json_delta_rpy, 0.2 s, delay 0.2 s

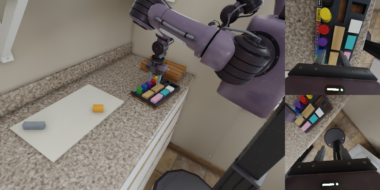R 267 -82 291, 0 0 -100, -39 -92 0, 48. L 488 39 94, 2 -3 -100, -96 -26 -1, 45. Base. Camera -38 670 577, 56 -59 -59, -65 -75 13

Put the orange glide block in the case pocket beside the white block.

{"right": {"position": {"x": 0.2, "y": 0.7, "z": 0.0}}, "left": {"position": {"x": 4.3, "y": 49.1, "z": -1.3}, "rotation": {"roll": -1.0, "pitch": -0.4, "yaw": 5.4}, "grip": 0.48}}
